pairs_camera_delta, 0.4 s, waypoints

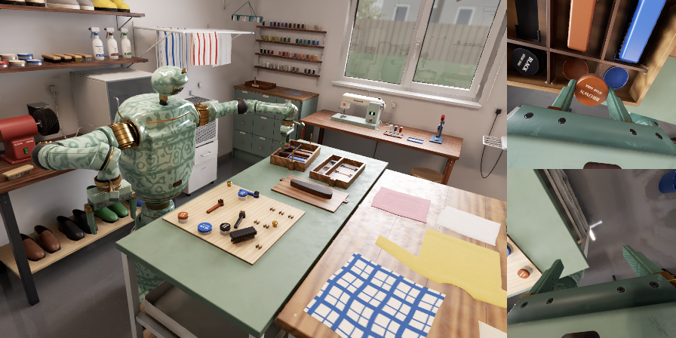R -420 160 973, -6 91 42, -71 26 -66, 110. L 190 -146 1929, -7 91 40, -45 33 -83, 54. Base. Camera 757, 7 -90 -42

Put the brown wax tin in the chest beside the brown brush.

R: position x=+0 y=+0 z=+0 | L: position x=+20 y=-5 z=+33 rotation rx=+0.9 ry=-0.2 rz=-0.7 grip=-9 | base forward=+0 left=+0 turn_left=+0.0
